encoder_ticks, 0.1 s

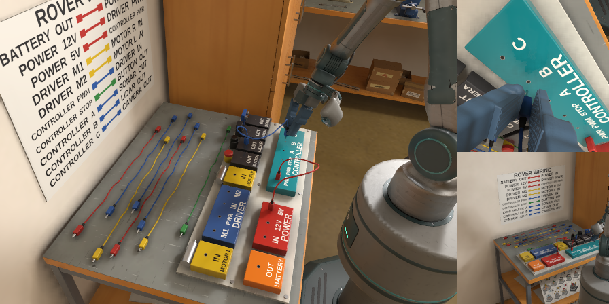R joints 45 22 131 46 36 -119, 384 -204 77, 29 30 -91, -58 81 8, 11. Torso joints 53. Base. Camera 391 710 726, 16 -75 -65, -97 -25 5
2556,2298,3542,2568,2454,690,11,53,0,0,2048

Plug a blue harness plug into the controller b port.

2556,2298,3542,2568,2454,690,0,53,0,0,2048
